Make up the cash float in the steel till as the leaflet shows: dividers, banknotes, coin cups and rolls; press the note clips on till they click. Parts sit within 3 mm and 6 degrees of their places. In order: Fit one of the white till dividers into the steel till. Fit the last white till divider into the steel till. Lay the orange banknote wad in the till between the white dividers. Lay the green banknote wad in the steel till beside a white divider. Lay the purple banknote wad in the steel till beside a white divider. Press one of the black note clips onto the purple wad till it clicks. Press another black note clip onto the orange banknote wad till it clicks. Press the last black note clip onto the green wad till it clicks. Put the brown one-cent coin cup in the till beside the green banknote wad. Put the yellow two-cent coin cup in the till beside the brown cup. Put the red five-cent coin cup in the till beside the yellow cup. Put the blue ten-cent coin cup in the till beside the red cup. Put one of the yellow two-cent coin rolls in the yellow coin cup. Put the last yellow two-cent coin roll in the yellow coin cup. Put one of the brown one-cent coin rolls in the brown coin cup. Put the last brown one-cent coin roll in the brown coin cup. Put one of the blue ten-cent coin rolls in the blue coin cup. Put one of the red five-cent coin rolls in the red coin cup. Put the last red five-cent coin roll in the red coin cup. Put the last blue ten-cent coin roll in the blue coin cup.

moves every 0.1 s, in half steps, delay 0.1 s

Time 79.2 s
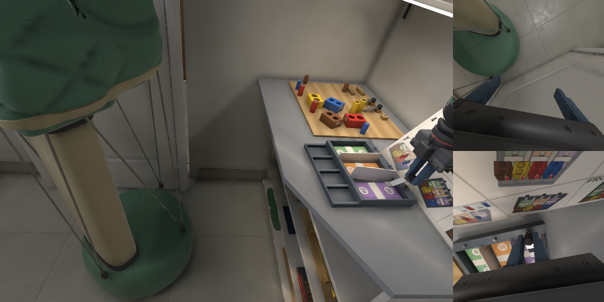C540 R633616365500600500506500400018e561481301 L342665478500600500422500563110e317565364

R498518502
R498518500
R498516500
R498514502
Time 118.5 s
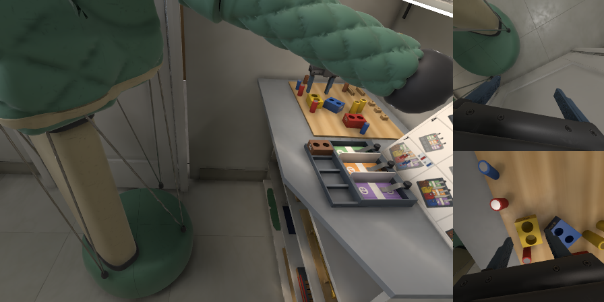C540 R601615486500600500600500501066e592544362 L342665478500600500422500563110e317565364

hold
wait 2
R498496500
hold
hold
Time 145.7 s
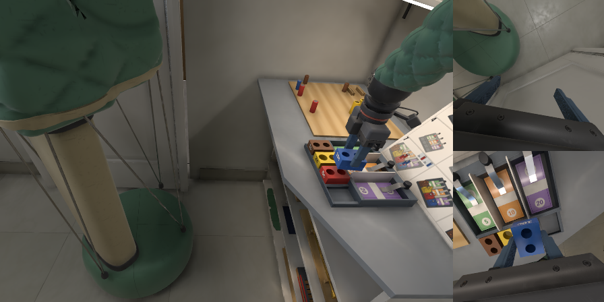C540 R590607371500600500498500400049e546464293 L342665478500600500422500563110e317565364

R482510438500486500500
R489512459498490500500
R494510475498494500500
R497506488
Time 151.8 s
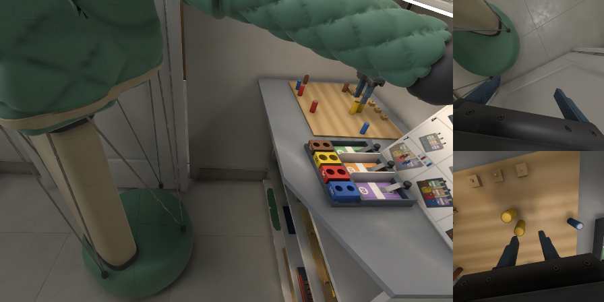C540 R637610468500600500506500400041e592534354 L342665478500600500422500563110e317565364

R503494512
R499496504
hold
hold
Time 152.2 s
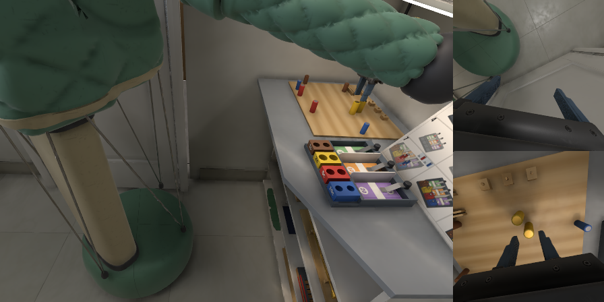C540 R638610471500600500506500400041e592535356 L342665478500600500422500563110e317565364

hold
hold
R496496499
R495494497
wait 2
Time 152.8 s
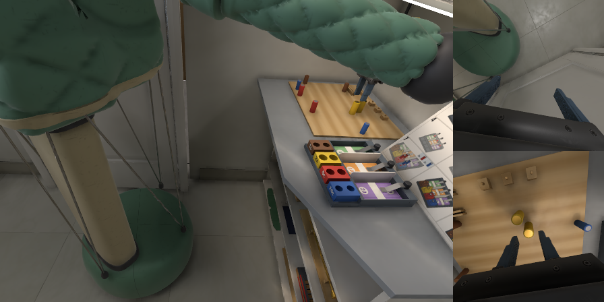C540 R638610471500600500506500400041e592535355 L342665478500600500422500563110e317565364

hold
R498512498
R496526499
R496532501
R498530500
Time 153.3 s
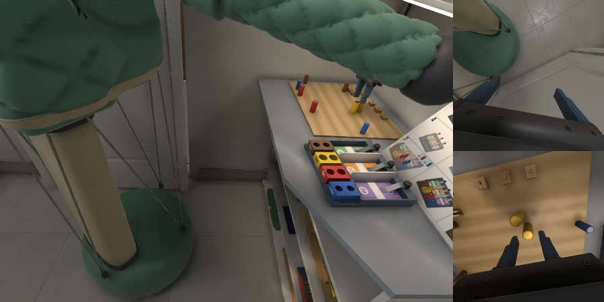C540 R638614471500600500506500400041e592537356 L342665478500600500422500563110e317565364

R498524498
R498512498
hold
hold
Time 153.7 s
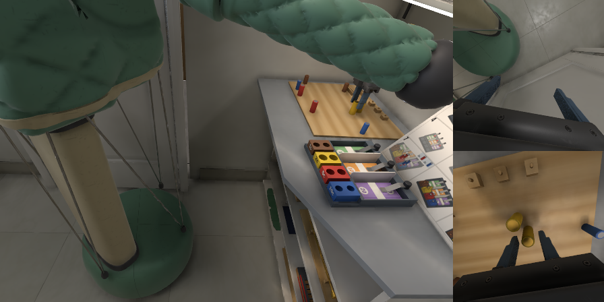C540 R638619471500600500506500400041e592538357 L342665478500600500422500563110e317565364

R498496500500500500460
R498496500
hold
hold
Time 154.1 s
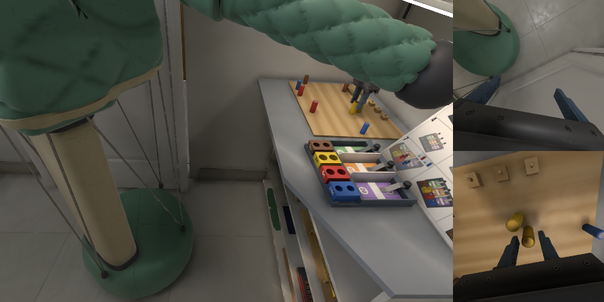C540 R638619471500600500506500400024e592538357 L342665478500600500422500563110e317565364

hold
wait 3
R494474493
R485456481
R469454456
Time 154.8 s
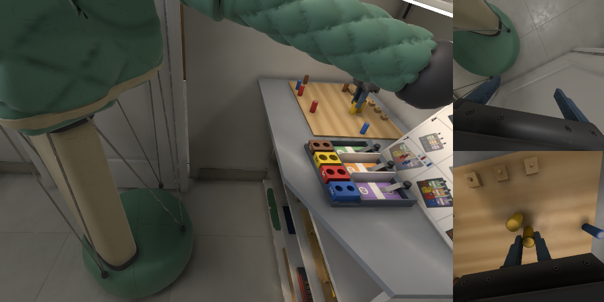C540 R638616470500600500506500400024e591536354 L342665478500600500422500563110e317565364

R453468431
R445476412
R439482405
R439484405
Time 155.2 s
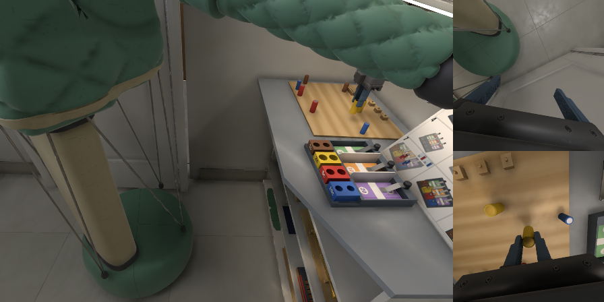C540 R630611457501600500506500400024e588529341 L342665478500600500422500563110e317565364

R439484405
R439484405
R439482405
R439482405
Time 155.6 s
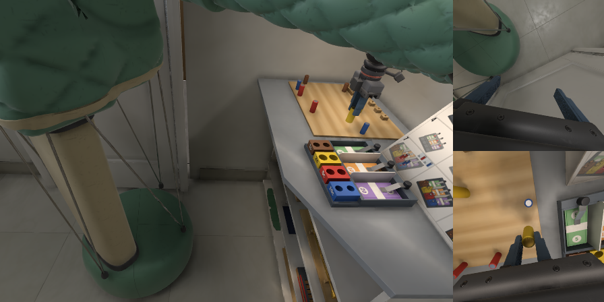C540 R616608434501600500506500400024e578510319 L342665478500600500422500563110e317565364

R439484405
R439484405e447418436
R439482403
R442484409
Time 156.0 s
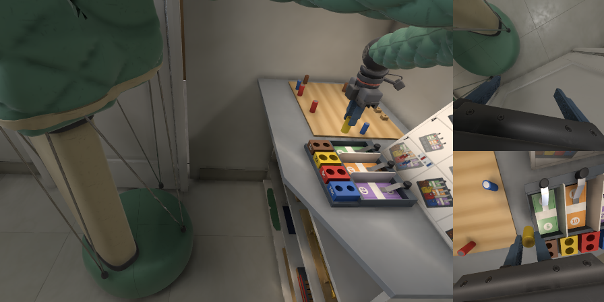C540 R603605413501600500506500400024e567492305 L342665478500600500422500563110e317565364

R445488410
R453494427
R462502439
R475510461
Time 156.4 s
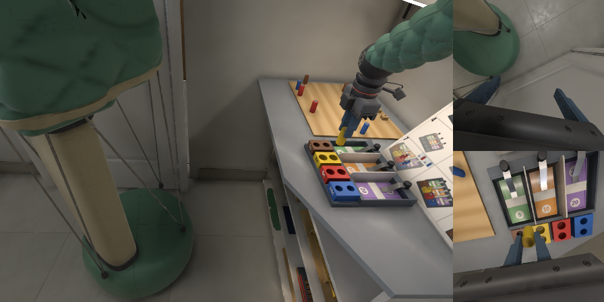C540 R592604396500600500506500400024e556477297 L342665478500600500422500563110e317565364

R485512479
R494508491
hold
hold
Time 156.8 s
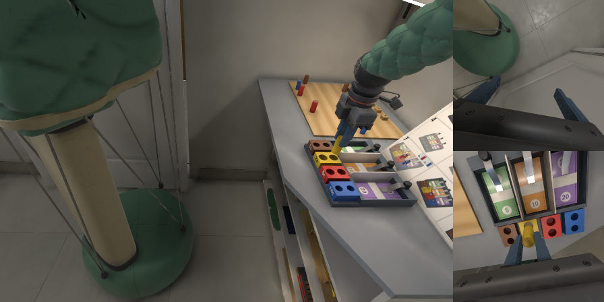C540 R589606391500600500506500400024e555475297 L342664478500600500422500563110e317565364

hold
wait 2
R501498504
R501498506
hold
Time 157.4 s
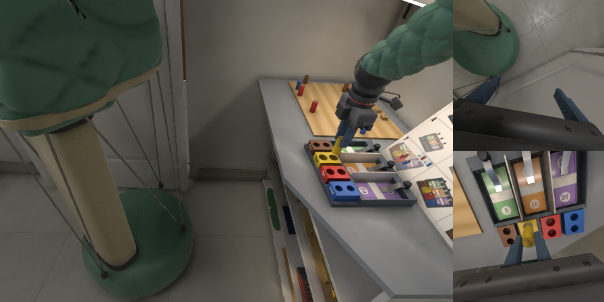C540 R589606391500600500506500400024e555476297 L342665478500600500422500563110e317565364

hold
hold
R498512500
R498528500
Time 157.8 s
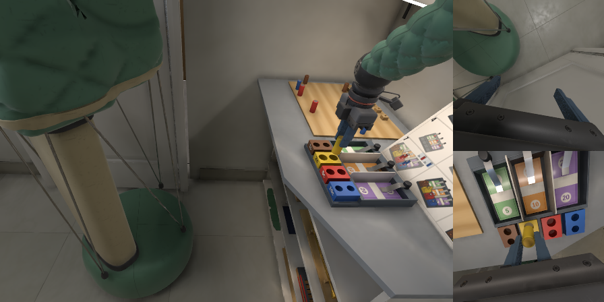C540 R589607391500600500506500400024e556476297 L342665478500600500422500563110e317565364

R498530500
R500522502
R500520502
R498522500
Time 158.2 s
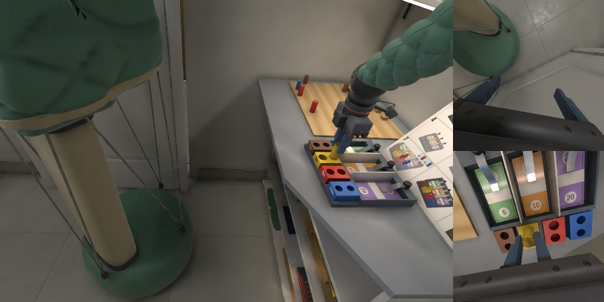C540 R589614391500600500506500400024e559479299 L342665478500600500422500563110e317565364

R498516500
R498508502
hold
hold
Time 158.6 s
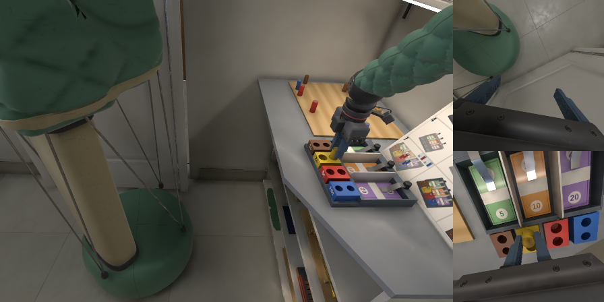C540 R589617391500600500506500400024e560481300 L342665478500600500422500563110e317565364

R498498502500500500510
R498498502500500500506
hold
hold
R500494502e497504497
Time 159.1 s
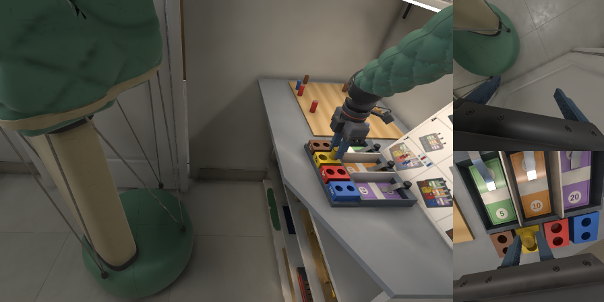C540 R589617391500600500506500400030e560481300 L342665478500600500422500563110e317565364

R501470504e487494489
R504448509
R517452529
R532472550500500500511
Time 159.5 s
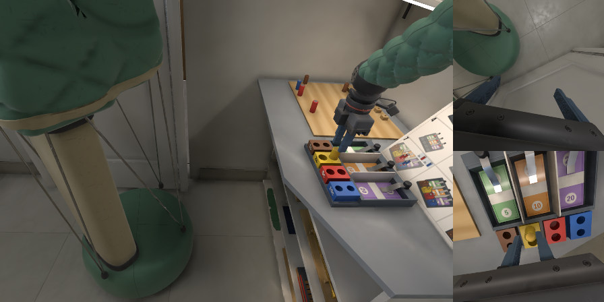C540 R591609394500600500506500400030e558480298 L342665478500600500422500563110e317565364

R550488575
R560498591
R563502594
R562500593
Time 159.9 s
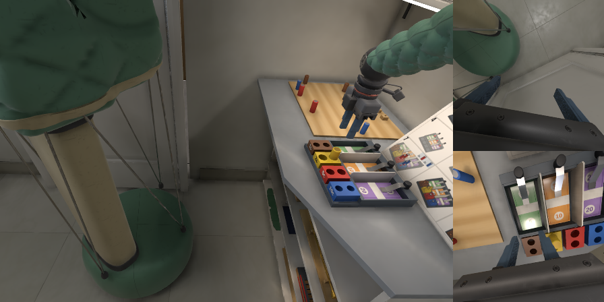C540 R603608411500600500506500400041e568494306 L342664478500600500422500563110e317565364

R560500593
R558500593
R561500595
R560500591
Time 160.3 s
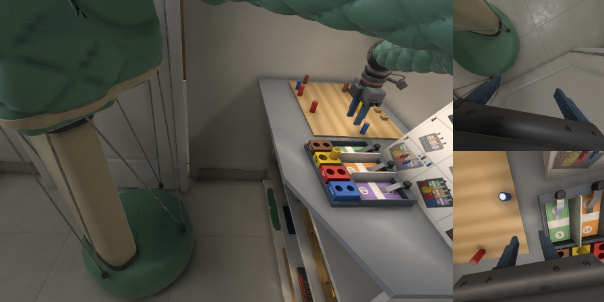C540 R617608431500600500506500400041e579511320 L342665478500600500422500563110e317565364

R560500593
R560500591e536564578
R560500593e536558586
R560498591e533552589
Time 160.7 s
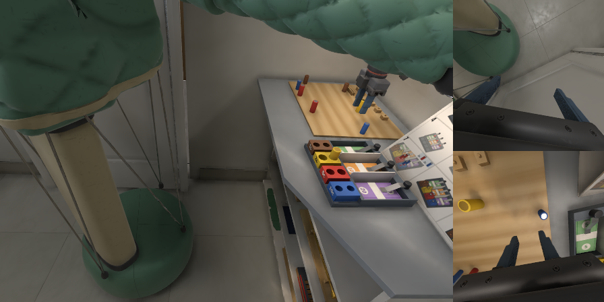C540 R630609451499600500506500400041e587525337 L342665478500600500422500563110e317565364

R559498589
R556498582
R547498571
R538498559
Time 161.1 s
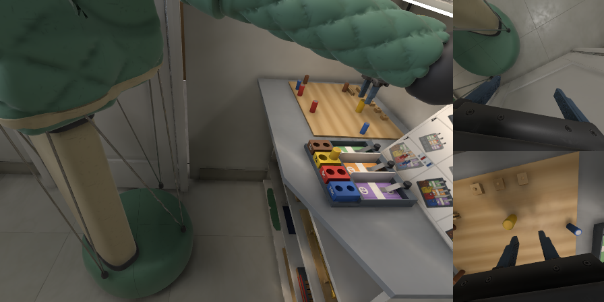C540 R643610469499600500506500400041e592535356 L342665478500600500422500563110e317565364

R525496539
R516496525
R507496511
hold
